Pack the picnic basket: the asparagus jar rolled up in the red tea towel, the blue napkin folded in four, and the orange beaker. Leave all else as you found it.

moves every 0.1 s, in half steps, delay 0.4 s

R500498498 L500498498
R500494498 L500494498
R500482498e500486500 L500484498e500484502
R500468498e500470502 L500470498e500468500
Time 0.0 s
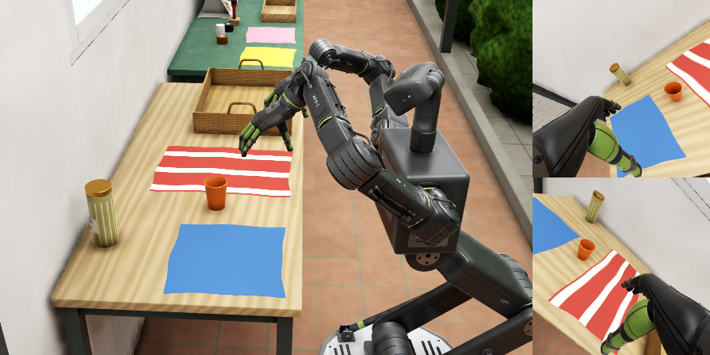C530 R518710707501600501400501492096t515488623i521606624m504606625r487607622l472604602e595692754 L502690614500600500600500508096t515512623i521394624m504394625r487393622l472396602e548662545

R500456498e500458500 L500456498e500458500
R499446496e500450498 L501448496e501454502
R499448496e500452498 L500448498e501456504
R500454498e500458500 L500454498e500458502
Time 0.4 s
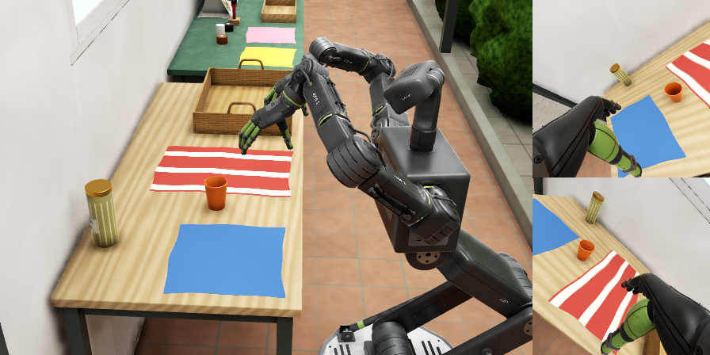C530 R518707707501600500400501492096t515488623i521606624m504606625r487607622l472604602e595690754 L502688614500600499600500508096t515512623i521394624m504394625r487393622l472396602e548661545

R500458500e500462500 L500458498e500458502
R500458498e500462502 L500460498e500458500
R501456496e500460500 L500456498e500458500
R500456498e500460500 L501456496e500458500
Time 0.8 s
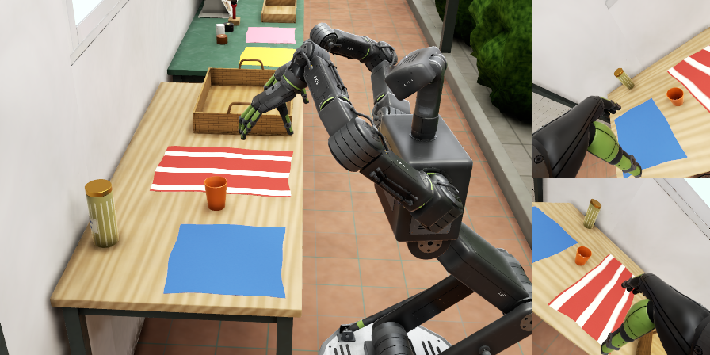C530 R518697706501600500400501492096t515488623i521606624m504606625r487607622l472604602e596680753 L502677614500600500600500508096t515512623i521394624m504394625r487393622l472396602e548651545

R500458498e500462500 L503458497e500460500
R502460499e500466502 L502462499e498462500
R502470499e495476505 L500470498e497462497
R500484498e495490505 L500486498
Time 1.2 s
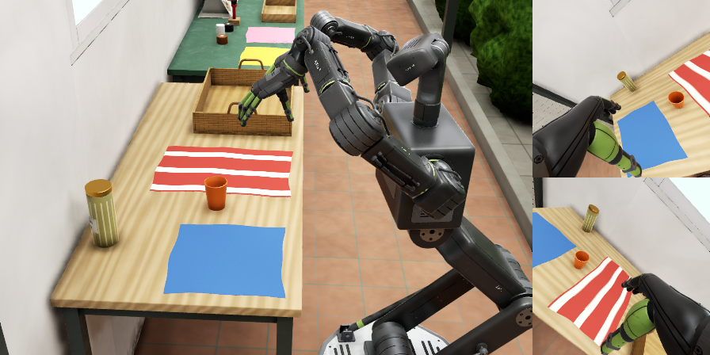C530 R518688707500600500400501492096t515488623i521606624m504606625r487607622l472604602e596671753 L502668614500600500600500508096t515512623i521394624m504394625r487393622l472396602e548642545

hold
hold
hold
R503496497
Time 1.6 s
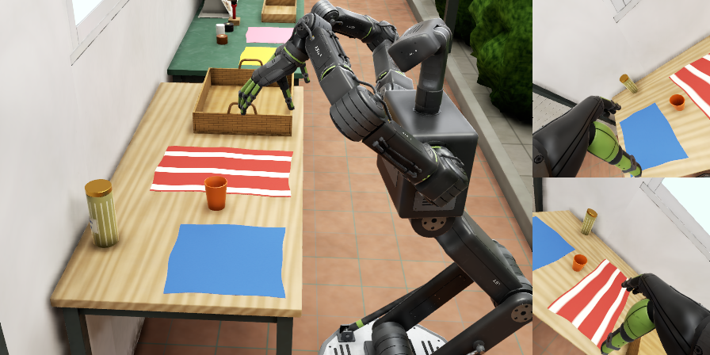C530 R518681707500600500400501492096t515488623i521606624m504606625r487607622l472604602e595663754 L502661614500600499600500508096t515512623i521394624m504394625r487393622l472396602e548633545

hold
hold
R501498494496502499500
R503500486490504498500
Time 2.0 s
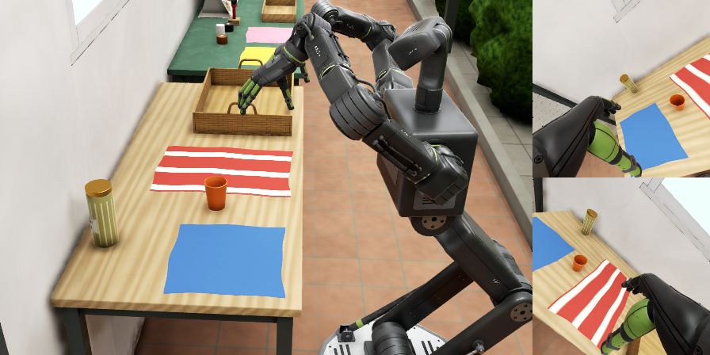C530 R518681707501600500400501492096t515488623i521606624m504606625r487607622l472604602e595663754 L502661614500600499600500508096t515512623i521394624m504394625r487393622l472396602e548632545

R507502481485506494500e504498499
R508504475479510493500e508498500
R509502469471512491500e506500499
R513502464466514488500e506502499
R513500462461518484500e508502500
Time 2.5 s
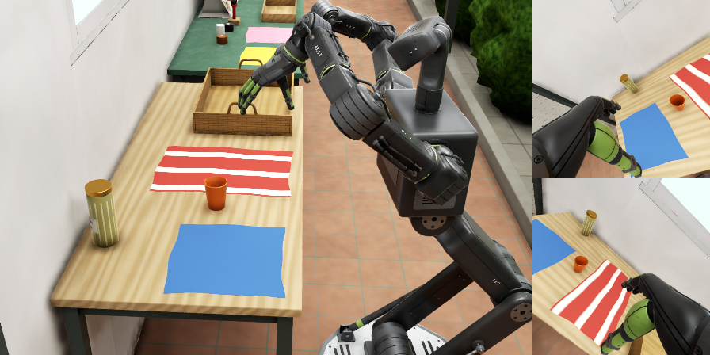C530 R519681705501600497400501494096t515488623i521606624m504606625r487607622l472604602e595663754 L502661614500600499600500508096t515512623i521394624m504394625r487393622l472396602e548632545

R515498456455522481500e508502500
R514494452450526476500e510500500
R514490452447530471500e511498498
R514482452442534467500e513502499
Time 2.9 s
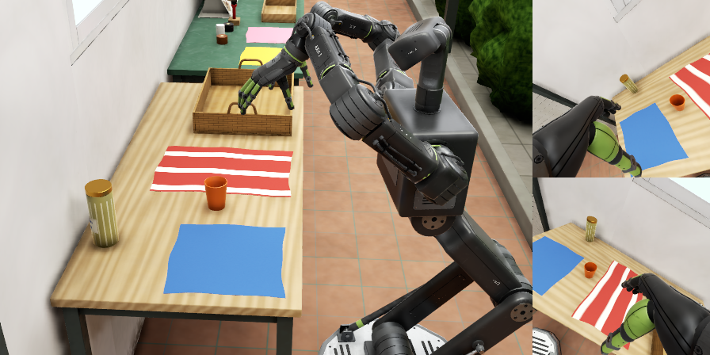C530 R521682699508597477400508501096t515488623i521606624m504606625r487607622l472604602e597662754 L502661614500600499600500508096t515512623i521394624m504394625r487393622l472396602e548632545

R512476451437538462500e515502499
R508470457434540457500e516504500
R503462462432542451500e516502500
R497454468427544445500e516506500
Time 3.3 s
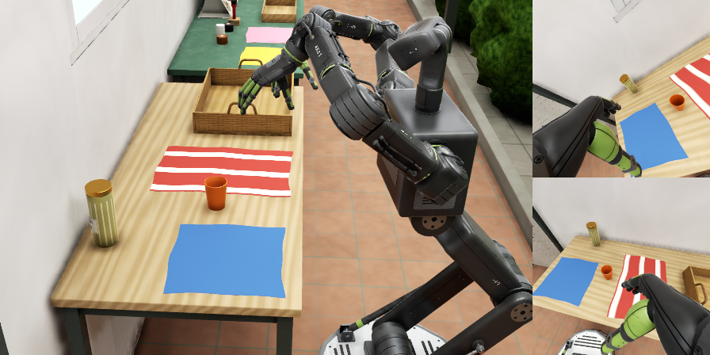C530 R524681688516580442405529514096t515488623i521606624m504606625r487607622l472604602e599662754 L502661614500600499600500508096t515512623i521394624m504394625r487393622l472396602e548632545

R489448477420546440500e518510500
R481444485415546434500e516514502
R472436497410546429500e512518503
R461432509403544425500e507522504
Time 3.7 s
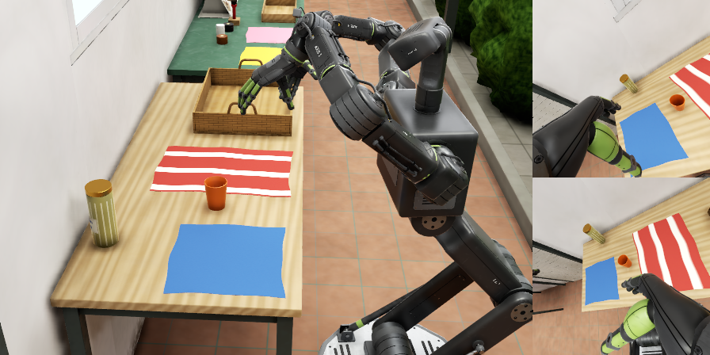C530 R526673677512537408426566516096t515488623i521606624m504606625r487607622l472604602e602663754 L502661614500600499600500508096t515512623i521394624m504394625r487393622l472396602e548632545

R447430524394540421500e499526506
R431434537386536419500e487532509
R423446547385532421500e475538510
R420466549389526424500e465542510
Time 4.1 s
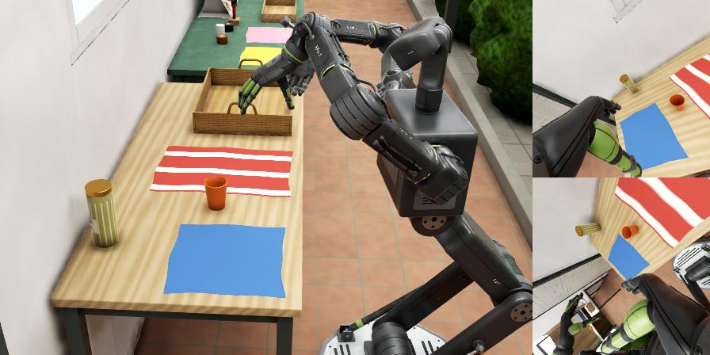C530 R520659674480476405469594483096t515488623i521606624m504606625r487607622l472604602e606665754 L502661614500600499600500508096t515512623i521394624m504394625r487393622l472396602e548632545

R422488541398522430500e457538508
R425508531406518430500e451536507
R431528520416514430500
R438544508420514429500
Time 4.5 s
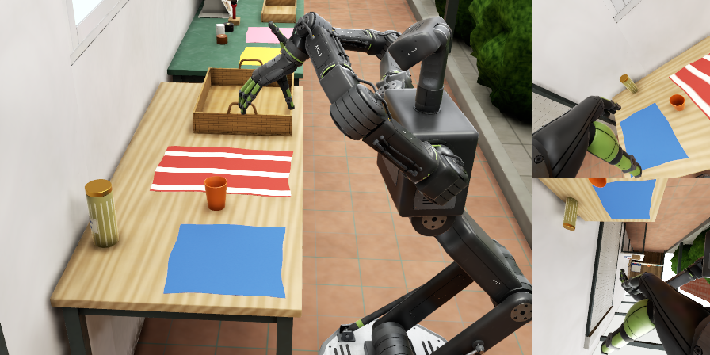C530 R504644683431444455506557418096t515488623i521606624m504606625r487607622l472604602e603672756 L502661614500600499600500508096t515512623i521394624m504394625r487393622l472396602e548632545

R449558492427512429500
R460568478433510428500
R473576469439510428500e442516492 Le500500500
R484580463447510428500e445508489
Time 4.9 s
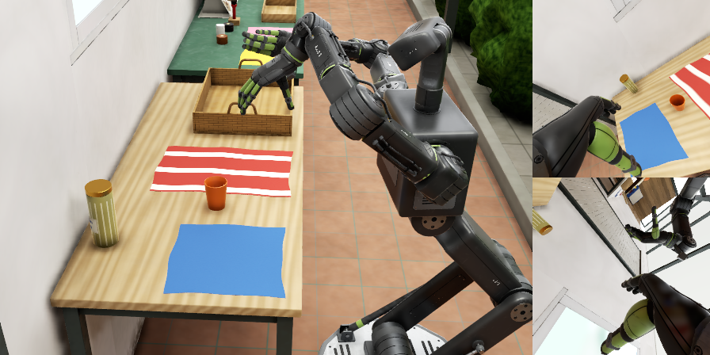C530 R486647692403476499505486401096t515488623i521606624m504606625r487607622l472604602e593679757 L502661614500600499600500508096t515512623i521394624m504394625r487393622l472396602e548633545

R497578460455510430500e449504490
R507578461463512431500e449502488
R515568464472514436500e454496487 Le501498502
R520562470478516439500e454496485
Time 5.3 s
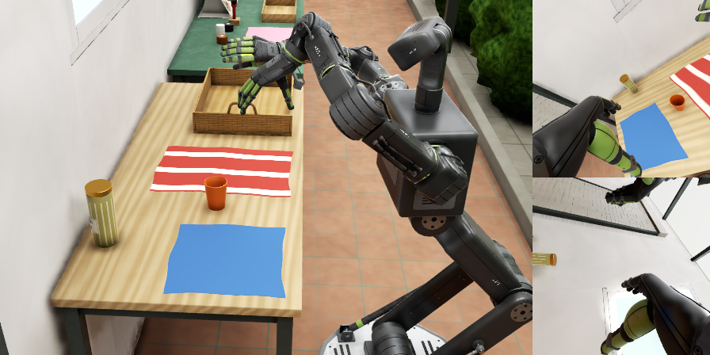C530 R476664689406532505476444421096t515488623i521606624m504606625r487607622l472604602e580684756 L502661614500600499600500508096t515512623i521394624m504394625r487393622l472396602e548632545

R524552477483518444500e461494484 Le501498502
R525542483489518452500e467492484
R525534492494518457500e470492487
R524526495495520460500e470494487
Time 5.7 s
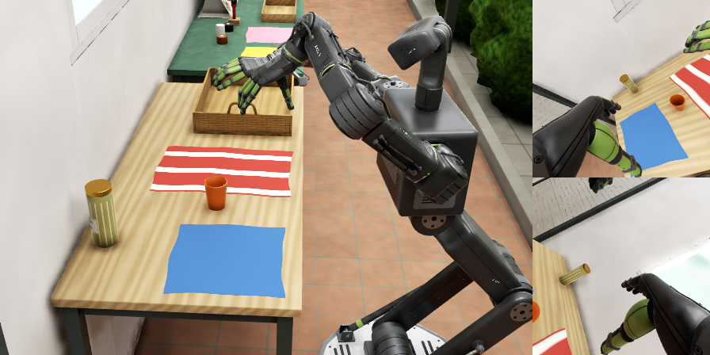C530 R478683681435576497440446441096t515488623i521606624m504606625r487607622l472604602e569685753 L502661614500600499600500508096t515512623i521394624m504394625r487393622l472396602e548632545

R523520499498518465500e473490485
R520516501501516471500
R518510500502514476500
R516506502501512480500
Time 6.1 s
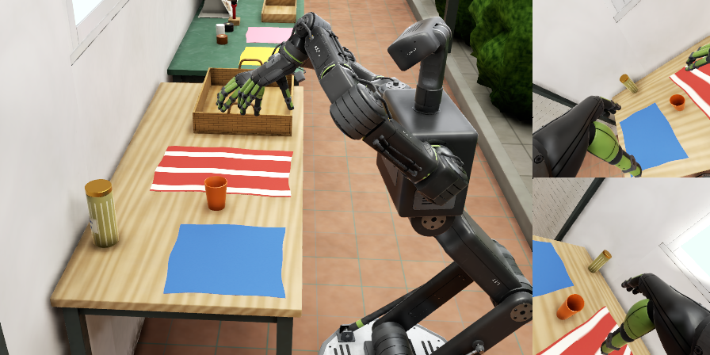C530 R484694678467594496416469455096t515488623i521606624m504606625r487607622l472604602e561683749 L502661614500600499600500508096t515512623i521394624m504394625r487393622l472396602e548632545

R514504501502510484500
R512502501503508488500
R508500500502506492500
R504498499501502496500
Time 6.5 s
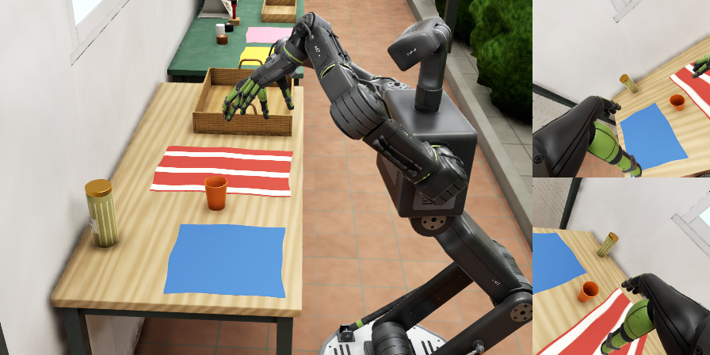C530 R489698678489599498406490466096t515488623i521606624m504606625r487607622l472604602e556681747 L502661614500600499600500508096t515512623i521394624m504394625r487393622l472396602e548632545

R502498499500500498500
hold
hold
hold
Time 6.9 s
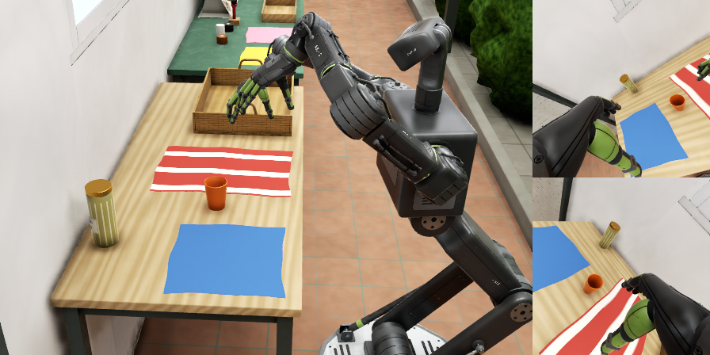C530 R491699679499600500404499472096t515488623i521606624m504606625r487607622l472604602e554681745 L502661614500600499600500508096t515512623i521394624m504394625r487393622l472396602e548632545

hold
R505496497
R505494495
hold
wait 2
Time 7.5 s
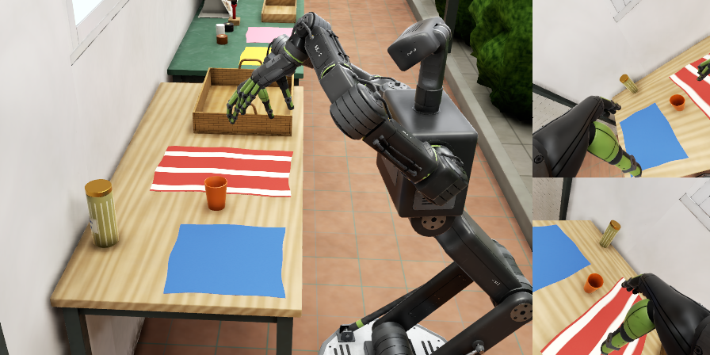C530 R492699679500600500404500473096t515488623i521606624m504606625r487607622l472604602e554681745 L502661614500600499600500508096t515512623i521394624m504394625r487393622l472396602e548632545

B502502505
B506507518
B511515536
B515522551
B518526560
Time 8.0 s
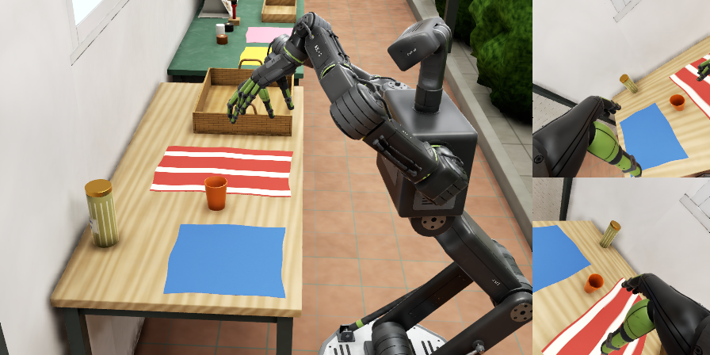C530 R492699679500600500404500472096t515488623i521606624m504606625r487607622l472604602e554680745 L502661614500600499600500508096t515512623i521394624m504394625r487393622l472396602e548632545

B520528565
B520528565
B518524558
B514519546
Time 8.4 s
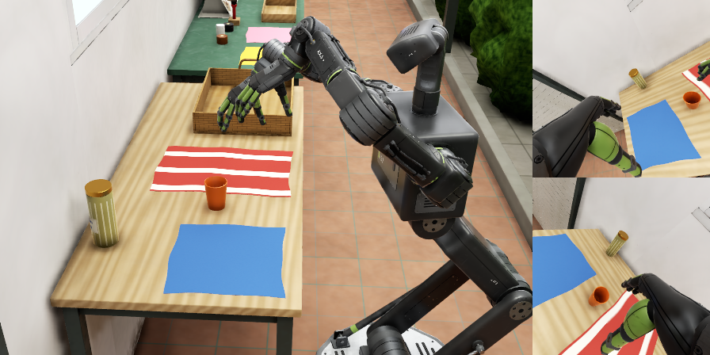C530 R484699662500600500407500463096t515488623i521606624m504606625r487607622l472604602e538680733 L500661599500600499598500518096t515512623i521394624m504394625r487393622l472396602e553632533

B509513532
B504506514
R503498505
hold
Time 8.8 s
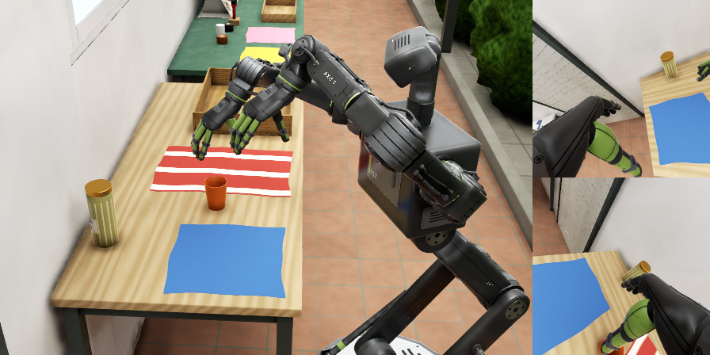C530 R471699623500600501416500446096t515488623i521606624m504606625r487607622l472604602e512680705 L499661564501600500593499536096t515512623i521394624m504394625r487393622l472396602e564632512

hold
hold
hold
hold
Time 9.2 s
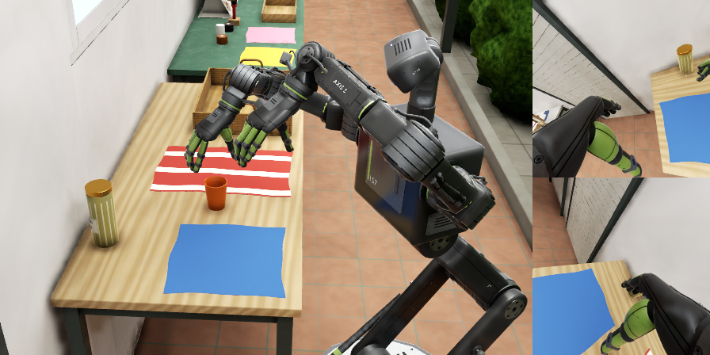C530 R470699612500600500419500442096t515488623i521606624m504606625r487607622l472604602e505680696 L501661555500600500591500541096t515512623i521394624m504394625r487393622l472396602e568632506

hold
hold
hold
R494498501496508501500 L507506487t500496501i500504501m500505500r500505500l500503502
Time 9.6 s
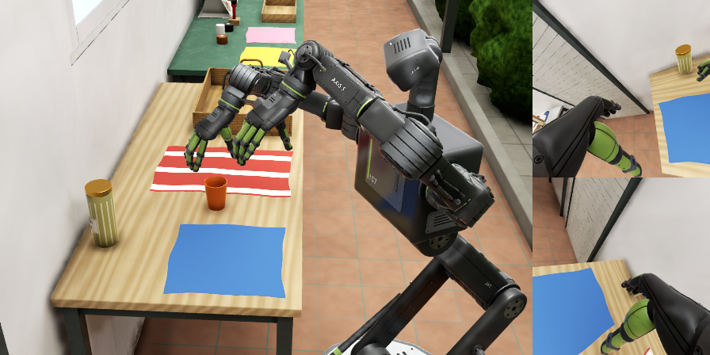C530 R469699613500600500419500442096t515488623i521606624m504606625r487607622l472604602e505680696 L501661556501600500591500541096t515512623i521394624m504394625r487393622l472396602e568632506

R483500502491518504500 L510514474500502500500t500489501i500512501m500512500r500512500l500509505
R477502503486524505500 L512516466t500488501i500514501m500512500r500512500
R472502504484528506500 L515518464500504500500t500487500i500511500m500512500r500512500l501509504
R469502507484532506500 L518522459500504500500t500488500i500511500m500512500r500512500l501510503
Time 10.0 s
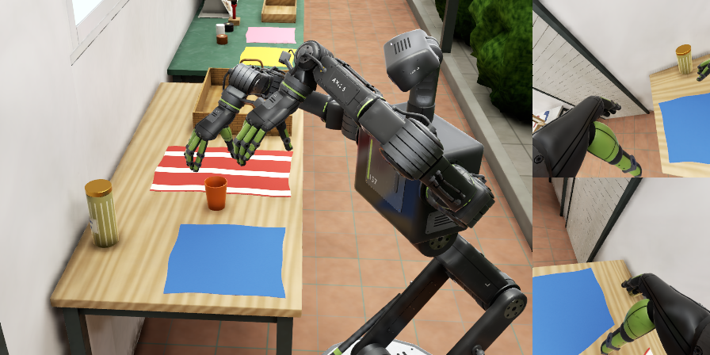C530 R469699613500600500419500442096t515488623i521606624m504606625r487607622l472604602e505680696 L501661556500600500591500541096t515512623i521394624m504394625r487393622l472396602e568632506

R469502507482532506500 L519524455500504500500t500488500i500511500m500512500r500512500l500510502
R470502505482532506500 L520526451500504500500t500495500i500501500m500501500r500506500l500506501
R470504505484532506500 L520528451500504500500t501483499i500506500m500503500r500505500l500505500
R470502505484532508500 L518528451500504500500t500497500i500502500e532524460
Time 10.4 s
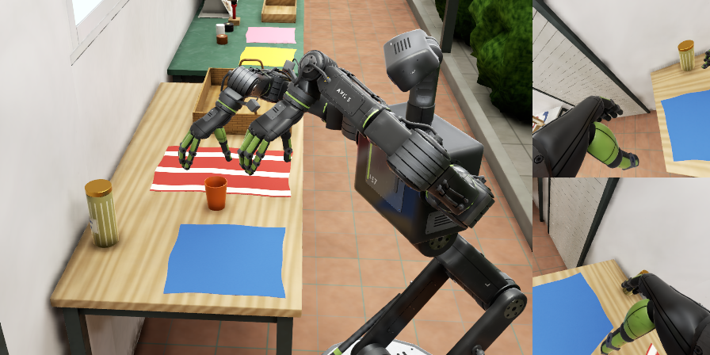C530 R463700614496599489409492459096t515488623i521606624m504606625r487607622l472604602e507682698 L503666548501600500592500539072t515497624i521410626m504409625r488409622l472407608e572636497

R470502505482532508500 L518528451500504500500t501485498i500511499m500507499
R470502505482532506500 L519526453500504500500t499505500i500501500m500503500
R470504505484532506500 L519526453500504500500i500499500
R470504505484532506500 L520528451500504500500
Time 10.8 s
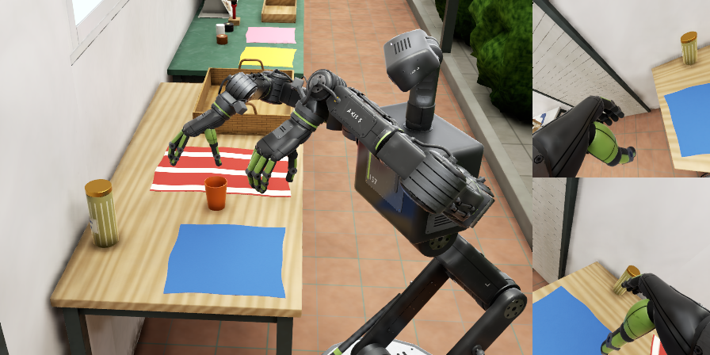C530 R456701614489597480403485481096t515488623i521606624m504606625r487607622l472604602e507684699 L507671540500600500593500537055t515486624i521417626m504415625r488418622l473416609e576641490

R470502503482532506500 L520528451500504500500
R470504503482532506500 L520526451
R470504505484532506500 L518526453500504502500
R470504505484532506500 L518528451500504502500
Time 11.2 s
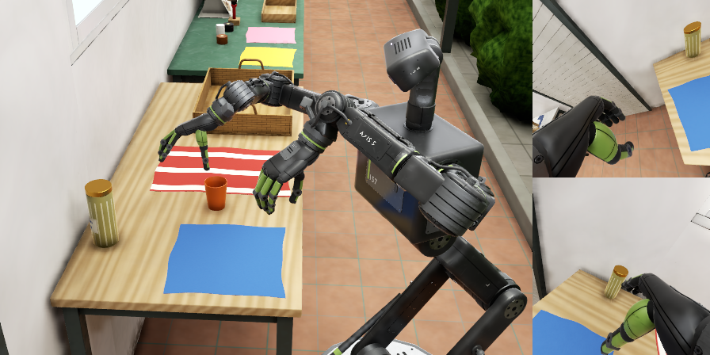C530 R449702615479593471402480507096t515488623i521606624m504606625r487607622l472604602e507685698 L510677529501600500594500534046t515483624i521422626m504420625r488420622l473418609e584647482

R470502505482532508500e486504482 L519528453500504500500e544528478
R470502505482532508500 L520526451500504500500
R470502505484532506500 L519526453500504500500
R470504503484532506500 L518528453500504500500
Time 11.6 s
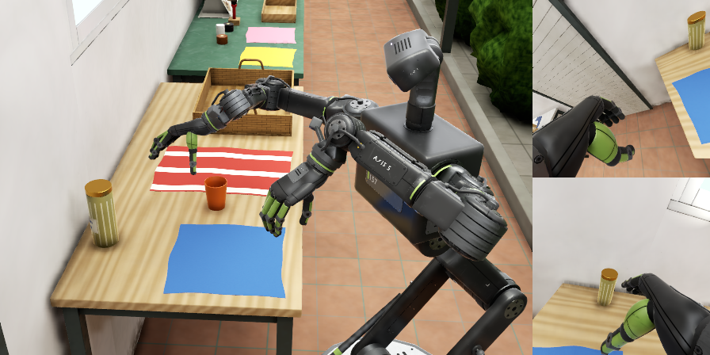C530 R441703616467588465408479533096t515488623i521606624m504606625r487607622l472604602e504688695 L514684519500600500595500531050t515486624i521421626m504420625r488420622l473418609e592655475

R470506503482532506500 L518528453500504500500
R470504503482532506500 L519528453500504500500
R470502503482532506500 L519526453500504500500
R470504503484532506500 L519526453500504500500
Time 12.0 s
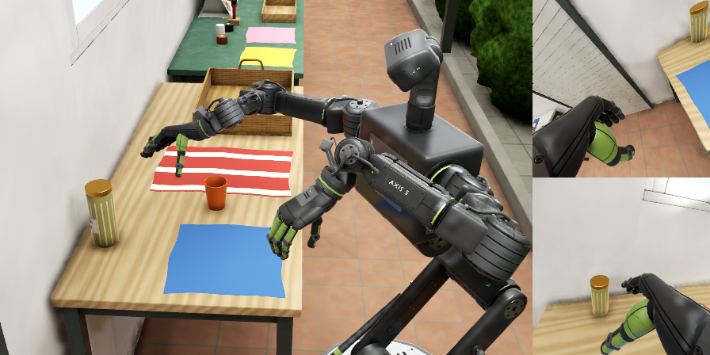C530 R433704617453580463422481559096t515488623i521606624m504606625r487607622l472604602e500690689 L518691507500600500596500528050t515486624i521421626m504420625r488420622l473418609e604663470

R470506503484532506500 L517526455500504500500
R468506503482532506500e484506465 L517526455500504500500
R467512502482532506500 L517526457
R461532499486528507500 L515522463500502502500
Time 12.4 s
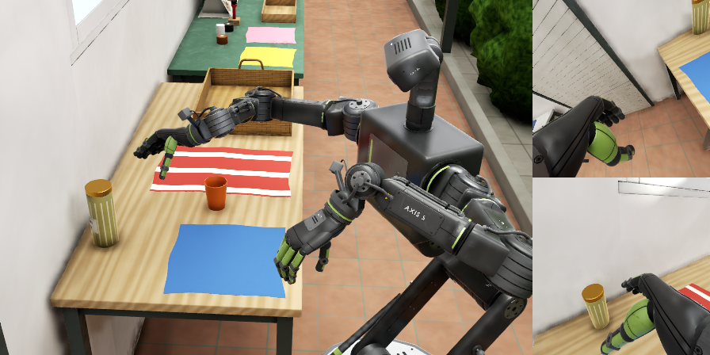C530 R426705617442574465437487576096t515488623i521606624m504606625r487607622l472604602e497692684 L522697498500600500597500525050t515486624i521421626m504420625r488420622l473418609e611669468

R458554496489520503500 L513516470500502502500
R466556496493512502500 L510512476500502500500
R478542497 L509510481
R492522498 L506504491500502500500
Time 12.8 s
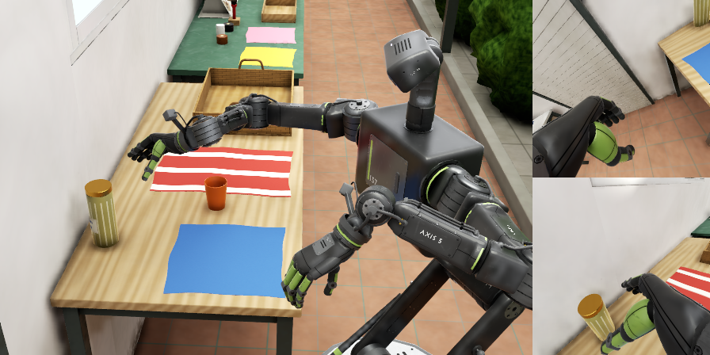C530 R418707618432567471457496590096t515488623i521606624m504606625r487607622l472604602e494694676 L525703488500600500598500522050t515486624i521421626m504420625r488420622l473418609e619674468

R500504502
L502498500
hold
hold
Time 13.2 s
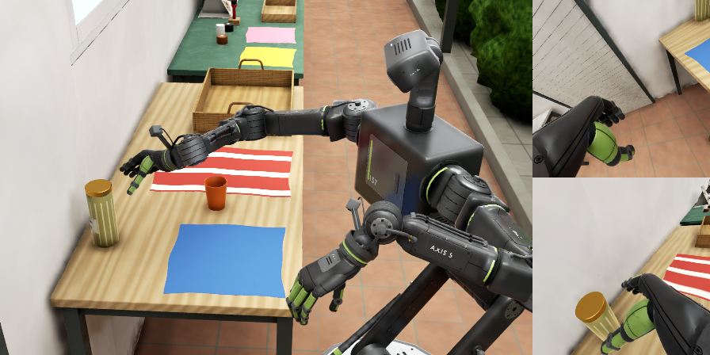C530 R410718617428564475467500594096t515488623i521606624m504606625r487607622l472604602e492700669 L528707482500600500598500521050t515486624i521421626m504420625r488420622l473418609e623677468

hold
L501496502
R500498502 L503494505
hold
R501498502
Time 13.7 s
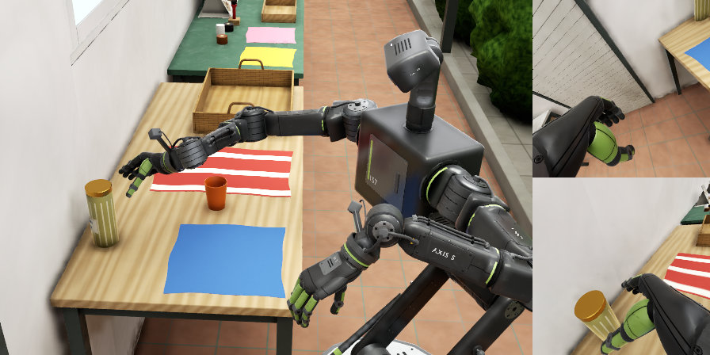C530 R410718617428564475467500594096t515488623i521606624m504606625r487607622l472604602e492700669 L528707482500600500598500520050t515486624i521421626m504420625r488420622l473418609e624677468

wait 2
R488510497
R477522494e494502480
R467530490e495504476
R463530491e493504469
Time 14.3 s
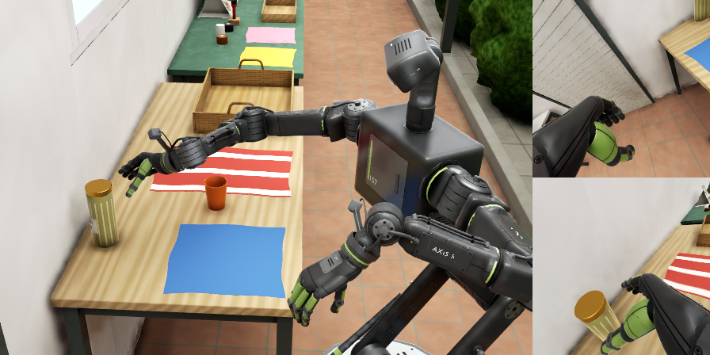C530 R410718617428564475467500594096t515488623i521606624m504606625r487607622l472604602e492700669 L528707482500600500598500520050t515486624i521421626m504420625r488420622l473418609e624677468

R465532490e494512466
R467528490e494508466
R467528490e494506464
R465526490e495508460
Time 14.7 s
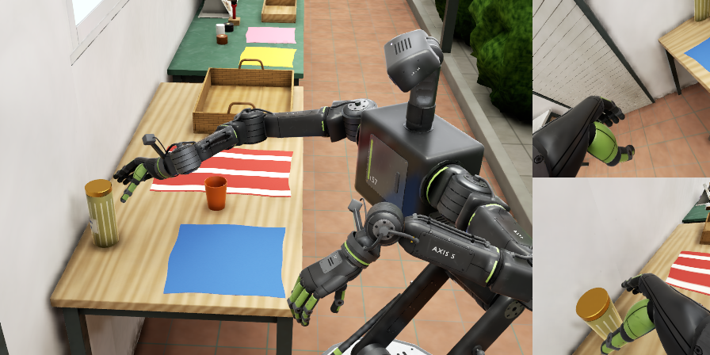C530 R405723615428564475467500594096t515488623i521606624m504606625r487607622l472604602e492701666 L528707482500600500598500520050t515486624i521421626m504420625r488420622l473418609e623677468

R471526491
R477522492
R488510497
R498502501
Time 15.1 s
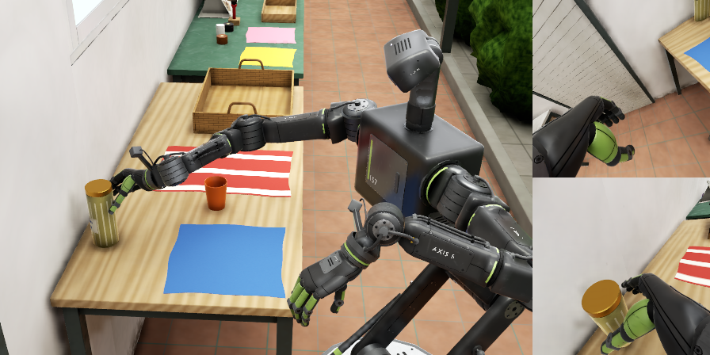C530 R397730613428564475467500594096t515488623i521606624m504606625r487607622l472604602e490702658 L528707482500600500598500520050t515486624i521421626m504420625r488420622l473418609e624677468

L501498502
hold
Rt500505501i500495501m500495500r500495500l500497502
hold
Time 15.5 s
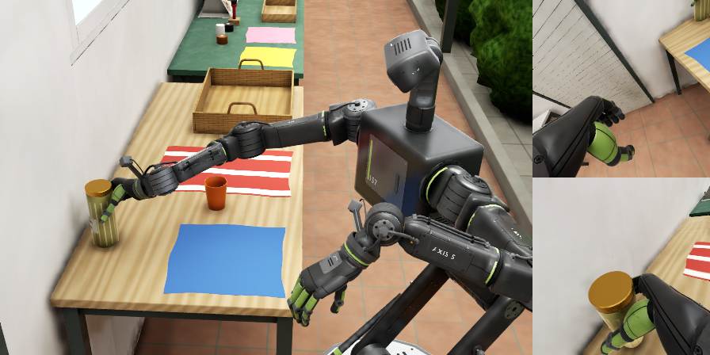C530 R392735610428564475467500594096t515488623i521606624m504606625r487607622l472604602e490704652 L528707482500600500598500520050t515486624i521421626m504420625r488420622l473418609e624677468

Rt500505501i500493501m500495500r500495500l500497502
Rt500506500i500494500m500495500r500495500l500496502
Rt500506500m500495500r500495500
Rt500505500i500496500m500495500r500495500l500497501
Rt500505500i500495500m500495500r500495500
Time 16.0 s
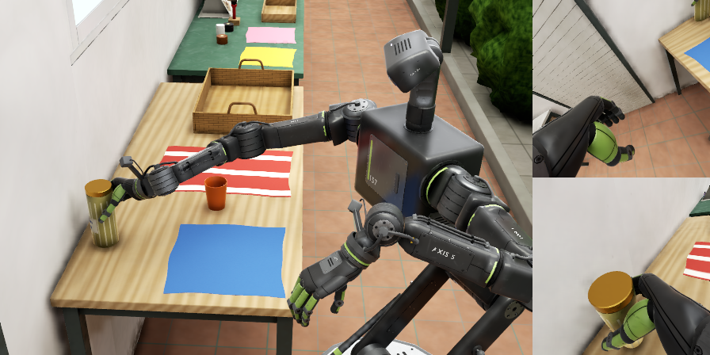C530 R392735611428564475467500594093t515493624i521601625m504602625r488602622l472602604e490704652 L528707482500600500598500520050t515486624i521421626m504420625r488420622l473418609e624677468

Rt500506500i500495500m500495500r500495500
Rt500506500i500496500m500495500r500495500l501491504
Rt500505500i500495500m500495500r500495500l501485504
Rt500505500i500495500m500495500r500495500l501488503
